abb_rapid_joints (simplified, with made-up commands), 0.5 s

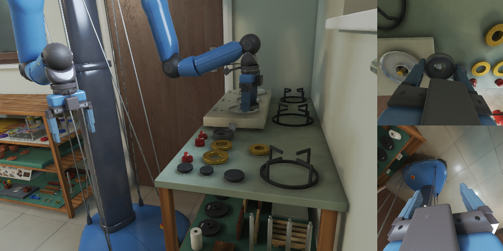R joints 2 -36 141 0 -105 -2, 215 -220 129, 0 0 -100, 0 -100 0, 94. L joints 24 5 104 0 -109 -7, 429 368 111, 0 -1 -100, 28 -96 1, 70. Torso joints 738. Base. Camera 1010 -464 384, -71 63 -32, 68 73 -7
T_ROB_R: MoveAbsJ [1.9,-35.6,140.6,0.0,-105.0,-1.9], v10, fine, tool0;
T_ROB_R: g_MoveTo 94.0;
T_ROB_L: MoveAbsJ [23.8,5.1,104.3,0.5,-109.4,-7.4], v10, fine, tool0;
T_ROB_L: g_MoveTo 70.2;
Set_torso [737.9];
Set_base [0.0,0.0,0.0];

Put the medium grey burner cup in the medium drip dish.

T_ROB_R: MoveAbsJ [2.0,-35.6,140.6,0.0,-105.0,-2.0], v10, fine, tool0;
T_ROB_L: MoveAbsJ [39.2,4.4,108.5,0.0,-112.9,-22.9], v300, fine, tool0;
T_ROB_L: g_MoveTo 60.2;
Set_base [0.1,-0.1,0.0];
